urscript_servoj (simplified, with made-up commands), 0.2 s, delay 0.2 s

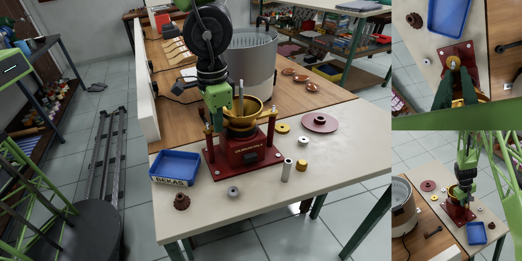R joints 5 54 112 0 14 -19, 798 -62 126, 0 0 -100, -24 97 0, 17. Torso joints 875. Base. Camera 788 -480 461, -8 78 -62, 99 0 -13
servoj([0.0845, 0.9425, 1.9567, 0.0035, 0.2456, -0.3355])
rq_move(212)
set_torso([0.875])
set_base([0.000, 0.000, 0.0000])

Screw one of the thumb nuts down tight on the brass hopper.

servoj([0.0846, 0.9413, 1.9576, 0.0049, 0.2447, -0.3365])
rq_move(188)
